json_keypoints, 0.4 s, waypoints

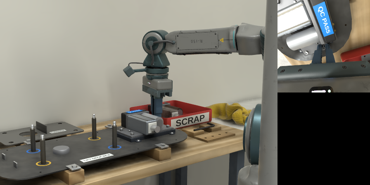R 614 -83 866, 0 1 -100, 99 -13 0, 9. Camera -495 608 1192, 85 -49 -19, -49 -87 0
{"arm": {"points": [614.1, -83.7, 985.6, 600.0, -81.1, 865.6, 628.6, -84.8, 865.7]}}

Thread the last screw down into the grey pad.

{"arm": {"points": [614.0, -84.7, 985.6, 609.3, -75.8, 865.6, 617.9, -93.8, 865.6]}}
